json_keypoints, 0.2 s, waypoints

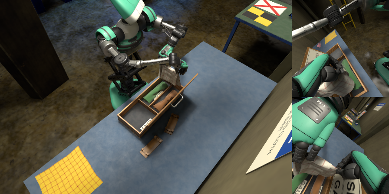R 581 0 1093, -1 0 -100, 3 100 0, 0, tips 17 42 125, 22 52 126, 5 45 124, -12 47 121, -28 49 109. L 433 -6 1094, -4 0 -100, -3 100 0, 0, tips 12 -59 117, 20 -51 122, 3 -65 124, -12 -58 121, -27 -60 109. Base. Camera 1060 -791 2069, -40 40 -82, 69 72 2
{"right": {"points": [582.2, 0.2, 1213.5, 580.3, -10.2, 1093.5, 580.9, 9.8, 1093.5], "thumb": [16.5, 42.4, 124.8], "index": [21.9, 52.5, 126.3], "middle": [4.6, 45.5, 124.0], "ring": [-12.1, 47.3, 121.4], "little": [-27.6, 49.2, 109.4]}, "left": {"points": [437.7, -5.6, 1213.9, 433.0, 4.0, 1093.9, 433.7, -16.0, 1094.0], "thumb": [11.6, -59.0, 117.2], "index": [20.4, -50.6, 121.9], "middle": [2.8, -65.3, 124.3], "ring": [-12.4, -57.8, 121.2], "little": [-27.4, -60.0, 109.2]}, "base": [0.0, 0.0, 0.000]}

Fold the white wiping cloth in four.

{"right": {"points": [581.9, 1.4, 1213.8, 580.0, -9.1, 1093.9, 580.6, 10.9, 1093.8], "thumb": [21.1, 82.1, 101.1], "index": [18.3, 26.8, 113.7], "middle": [4.8, 37.5, 118.4], "little": [-27.0, 49.4, 109.3]}, "left": {"points": [437.3, -4.5, 1214.1, 432.7, 4.9, 1094.1, 433.4, -15.1, 1094.2], "thumb": [19.7, -77.3, 105.0], "index": [19.8, -40.3, 116.9], "middle": [3.9, -56.1, 121.1], "ring": [-12.5, -58.2, 121.2], "little": [-27.4, -59.9, 109.2]}, "base": [0.2, -58.0, 0.000]}
